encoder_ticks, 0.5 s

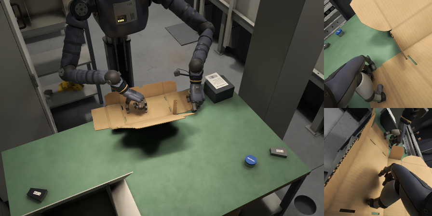R joints 24 29 -32 106 46 -70 -36, 526 -123 17, 26 -11 -96, 37 93 0, 49, tips 15 4 124, 14 91 126, 6 44 73, -10 41 65, -21 40 58. L joints 54 35 -66 84 51 -61 38, 604 144 0, -17 -11 -98, -97 20 15, 28, tips 16 -18 106, 16 -77 107, 6 -43 74, -10 -40 66, -22 -39 59. Torso joints 761. Base. Camera 1567 -478 1150, -63 30 -71, 43 90 0
2323,2378,1689,3252,2569,1251,1634,49,15,4,124,14,91,126,6,44,73,-10,41,65,-21,40,58,2659,2445,1302,3004,2626,1356,2476,28,16,-18,106,16,-77,107,6,-43,74,-10,-40,66,-22,-39,59,761,0,0,2048

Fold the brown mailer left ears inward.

2334,2390,1681,3217,2638,1266,1543,50,15,3,124,15,91,126,6,44,72,-10,41,64,-21,40,58,2614,2498,1311,3128,2555,1308,2616,28,16,-16,107,16,-77,108,6,-43,74,-10,-40,66,-21,-39,59,760,0,0,2048
